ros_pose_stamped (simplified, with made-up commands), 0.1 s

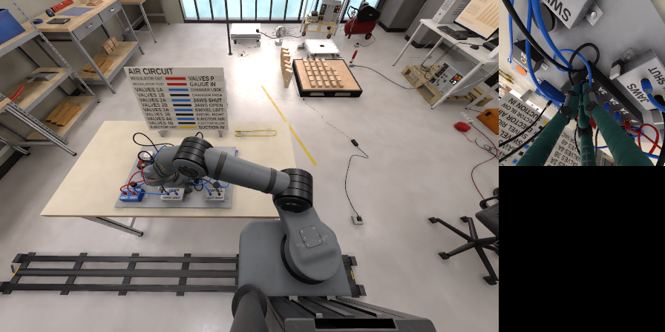R 442 480 72, 47 -3 -88, -88 7 -47, 9. Base. Head 0 57. Camera 8 167 840, 54 0 -84, 0 -100 0
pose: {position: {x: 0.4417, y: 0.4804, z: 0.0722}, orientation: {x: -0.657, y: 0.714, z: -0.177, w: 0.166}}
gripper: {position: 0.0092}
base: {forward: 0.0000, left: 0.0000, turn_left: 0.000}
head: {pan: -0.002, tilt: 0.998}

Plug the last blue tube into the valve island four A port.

pose: {position: {x: 0.4425, y: 0.4803, z: 0.0712}, orientation: {x: -0.657, y: 0.716, z: -0.176, w: 0.157}}
gripper: {position: 0.0243}
base: {forward: 0.0000, left: 0.0001, turn_left: 0.000}
